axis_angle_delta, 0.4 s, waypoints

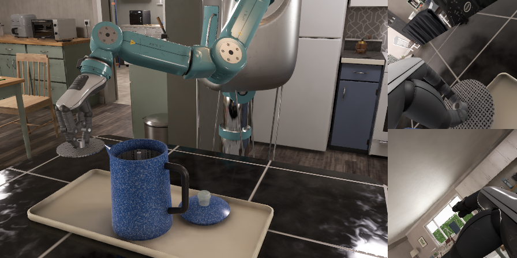R 421 -305 307, 77 62 14, 54 -76 35, 96, tips 15 -12 123, 21 106 124, 4 106 125. L 520 513 173, -5 5 -100, -65 -76 0, 4, tips 15 -32 124, 16 -60 126, 7 -44 65. Base. Camera 427 1252 448, -19 -92 -34, -98 20 0

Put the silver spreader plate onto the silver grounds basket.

right position: 0.0 0.0 0.0
left position: -4.4 3.2 4.9; rotation: -0.05 0.03 -1.00 3.3; gripper: 0.0; thumb: 0.0 -0.8 -0.2; index: 0.1 0.7 -0.2; middle: 0.0 -0.1 -0.1
